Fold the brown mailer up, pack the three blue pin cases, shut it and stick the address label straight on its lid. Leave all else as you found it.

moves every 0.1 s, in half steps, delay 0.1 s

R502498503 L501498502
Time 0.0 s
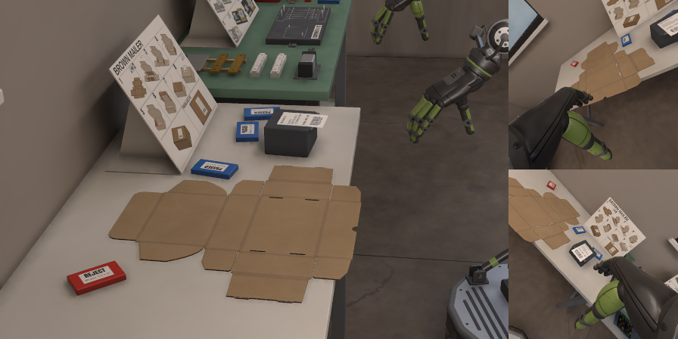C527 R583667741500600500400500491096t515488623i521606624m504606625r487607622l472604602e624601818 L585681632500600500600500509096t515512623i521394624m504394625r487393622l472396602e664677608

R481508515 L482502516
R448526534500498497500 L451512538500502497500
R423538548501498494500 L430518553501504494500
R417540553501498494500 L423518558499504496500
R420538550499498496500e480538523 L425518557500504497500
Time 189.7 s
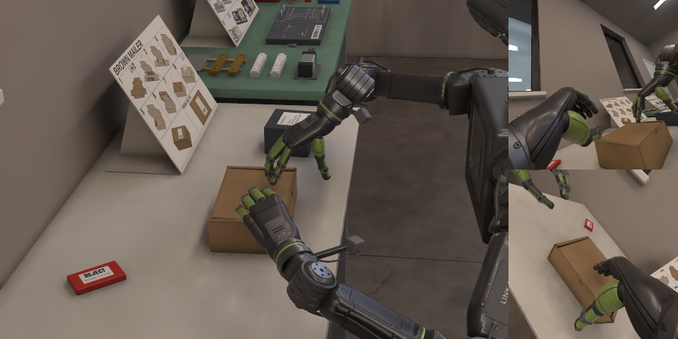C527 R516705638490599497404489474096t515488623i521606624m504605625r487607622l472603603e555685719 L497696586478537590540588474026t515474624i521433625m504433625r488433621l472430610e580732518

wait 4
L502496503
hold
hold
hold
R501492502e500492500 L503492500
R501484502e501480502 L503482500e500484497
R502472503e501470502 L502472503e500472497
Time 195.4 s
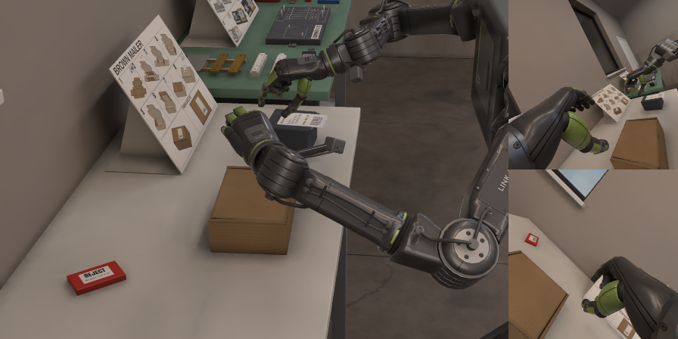C527 R503678666448585504415448493023t515521625i515574626m506544574r490540566l479539560e575655737 L493665586490571570534569436075t515499624i521408626m504408625r488408622l472408608e571675515

R532546564500516536500t500501499i500497499m500500501r499500500l501500500 L491530502470510501500
R554546562500516536500t501513497i501486497m500500499r500500499l500500499 L491530502470510501500
R566544560499516534500t499497501i499503501m500500501r500500501l500500501 L490530503467510500500
R567544559499516534500t500507499i500495499m500500499r500500499l500500499 L490530503467510500500
R567544559500516536500t499494502i499507502m500500501r500500501l500500501 L491532505469510499500
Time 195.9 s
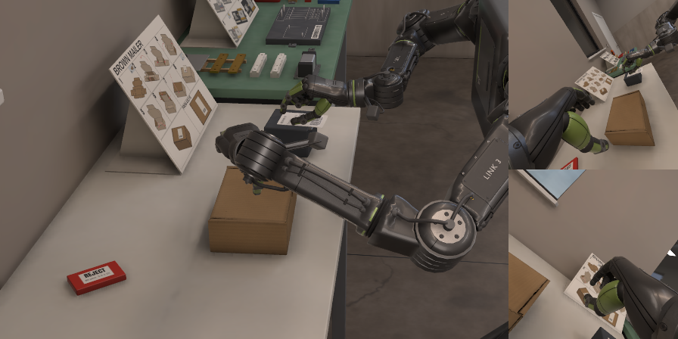C527 R512689682427567512433426504009t516529623i516564624m506544573r490540565l479539559e595665745 L490674585496587550527549417075t515499624i521408626m504408625r488408622l472408608e562669517

R569544558500514533500e550512509 L491532502469510499500
R573542557501512530500 L491532502469510499500
R579538558502510522500 L490534503467510500500
R580534556500506513500 L491534505469510499500
R580530562500504510500 L491532502469510499500
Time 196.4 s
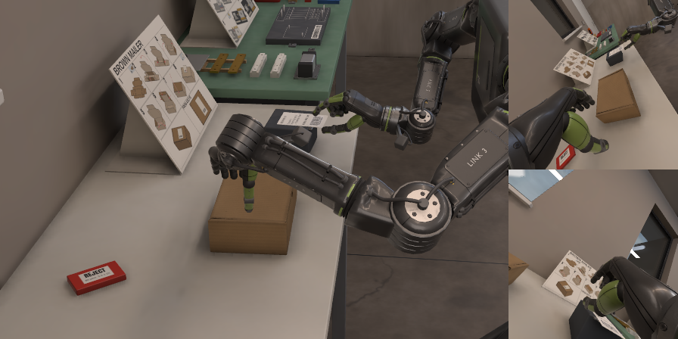C527 R534701699413544522457410510018t515524625i515570625m507544574r490540566l478539560e610667749 L487685585500598519518518403075t515499624i521408626m504408625r488408622l472408608e555664523

R575526566501504507500 L491534502470510501500
R562520578 L491534502470512501500
R545512586 L491534502469512499500
R523502558 L494520502480506501500
R509498521
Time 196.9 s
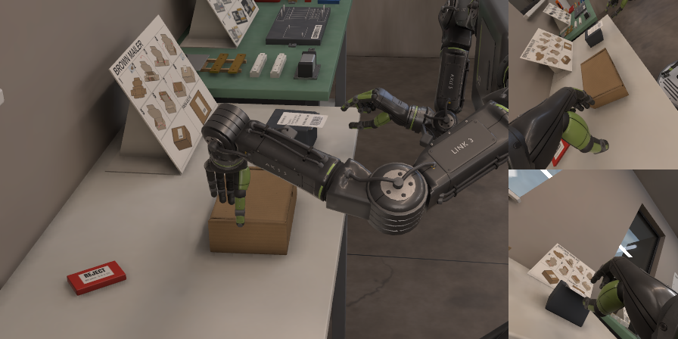C527 R550707719412541524461409511018t515524625i515570626m507544574r490540566l478539560e622657754 L485695585501600491507491401075t515499624i521408626m504408625r488408622l472408608e547660531

R503498500
hold
hold
hold
L502498499
R500498497 L502498496
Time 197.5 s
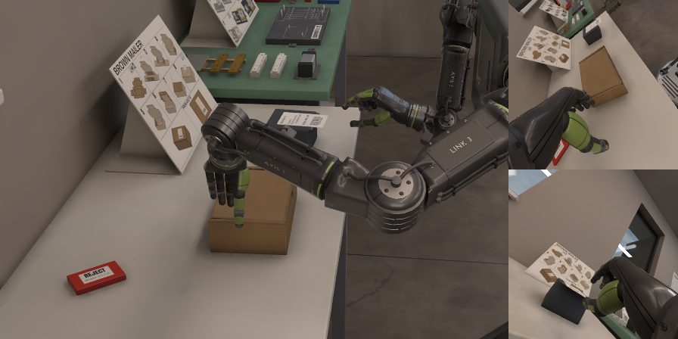C527 R550707720412541524461409511018t515524625i515570626m507544574r490540566l478539560e623655754 L484695585500599490507490401075t515499624i521408626m504408625r488408622l472408608e547660531

hold
hold
hold
R484510505
R463522511
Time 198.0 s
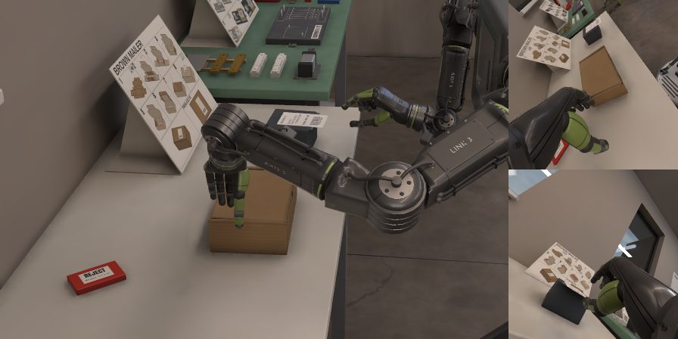C527 R550708720412541524460409511018t515524625i515570626m507544574r490540566l478539560e623656754 L484695584500599490508490401075t515499624i521408626m504408625r488408622l472408608e547660531

R453522514
R452514513e475514494
R452506513
R453502512
R472498507
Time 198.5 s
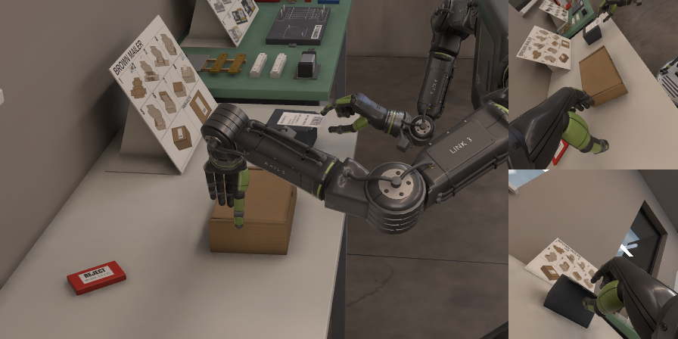C527 R536712724412541524461409511018t515524625i515570626m507544574r490540566l478539560e618660753 L484695584500599490507490401075t515499624i521408626m504408625r488408622l472408608e547660531

hold
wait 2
R502498499
hold
Rt500507500i500495500
hold
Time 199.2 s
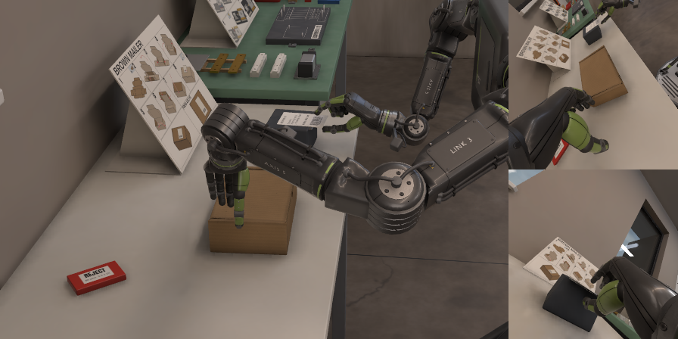C527 R534712725412541524460409511018t515524625i515570626m507544574r490540566l478539560e617660752 L484695584500599490508490401075t515499624i521408626m504408625r488408622l472408608e547660531

Rt500507500i500494500
Rt500506500i500494500
Rt500505500i500494500
Rt500505500i501494500
Rt500506500i501494500
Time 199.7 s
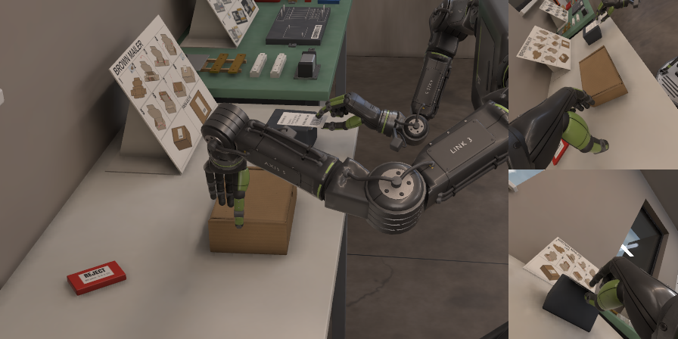C527 R534712725412541524461409511003t515534625i515561626m507544574r490540566l478539560e617660752 L484695584500599490508490401075t515499624i521408626m504408625r488408622l472408608e547660531

Rt500506500i501494500
Rt500506500i501494500
Rt500503499i500496499
R502492499t501508497i501493497m500500499r500500499l501500499
R502484499t501512495i502489495m500500497r500500497l501500497
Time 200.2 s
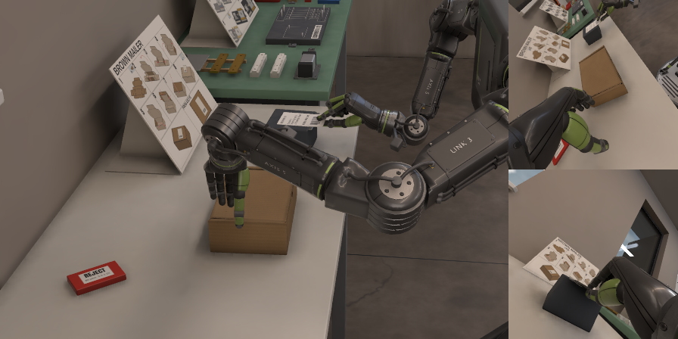C527 R534712725412541524461409511000t515540625i516554626m507544574r490540566l478539560e617660752 L484695584500599490507490401075t515499624i521408626m504408625r488408622l472408608e547660531

R504478499t502516494i502489495
R508476497i502490495m500500497r500500497l501500497
R512462496m500500497r500500497l501500497
R519442495m500500497r500500497
R521426494t502511496i502487494m500500497r500500497l500500498
